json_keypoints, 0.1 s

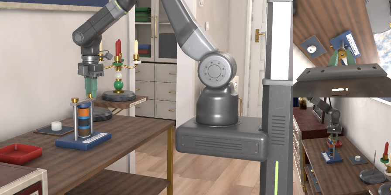R 591 -21 185, 0 0 -100, -92 38 0, 25. Base. Camera -297 1435 476, 40 -90 -18, -91 -41 0
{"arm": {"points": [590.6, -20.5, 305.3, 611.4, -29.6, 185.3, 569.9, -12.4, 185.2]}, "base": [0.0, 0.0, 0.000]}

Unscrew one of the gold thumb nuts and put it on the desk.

{"arm": {"points": [589.4, -19.9, 305.5, 599.5, -21.2, 185.5, 579.3, -19.3, 185.5]}, "base": [-0.2, -0.1, 0.000]}
